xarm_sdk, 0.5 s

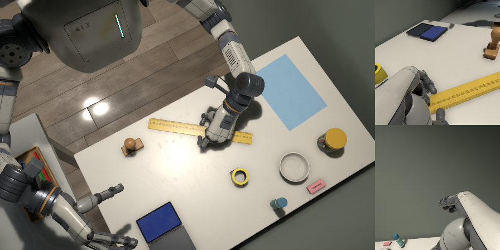R 497 -138 1072, 27 84 -47, 96 -20 20, 96, tips 15 -12 123, 21 106 124, 4 106 125, -13 107 122, -28 104 102. L 363 129 799, -32 -37 -87, -78 63 1, 17, tips 17 -24 107, 17 -68 108, 6 -44 70, -10 -40 62, -21 -39 56. Camera 572 -38 1805, -23 14 -96, 49 87 1
right.set_servo_cartesian([496.7, -138.2, 1072.5, 157.3, -59.4, 98.0])
right.set_gripper_position(850)
right.move_thumb(14.9, -12.0, 123.1)
right.move_index(21.1, 105.6, 124.2)
right.move_middle(3.9, 106.3, 125.3)
right.move_ring(-12.6, 106.7, 121.6)
right.move_little(-28.2, 104.3, 102.2)
left.set_servo_cartesian([363.0, 128.7, 799.2, 179.3, -29.3, -128.8])
left.set_gripper_position(153)
left.move_thumb(17.3, -23.6, 107.0)
left.move_index(17.1, -67.9, 107.7)
left.move_middle(6.0, -43.8, 69.9)
left.move_ring(-9.9, -40.1, 61.9)
left.move_little(-20.7, -39.4, 55.8)

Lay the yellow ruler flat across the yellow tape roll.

right.set_servo_cartesian([496.6, -138.0, 1072.6, 157.3, -59.4, 98.0])
left.set_servo_cartesian([395.5, 134.8, 859.6, 179.5, -29.2, -121.1])
left.set_gripper_position(128)
left.move_thumb(16.6, -24.6, 105.7)
left.move_index(17.2, -64.9, 106.7)
left.move_middle(6.0, -43.9, 65.0)
left.move_ring(-9.9, -40.1, 58.9)
left.move_little(-20.9, -39.7, 53.0)
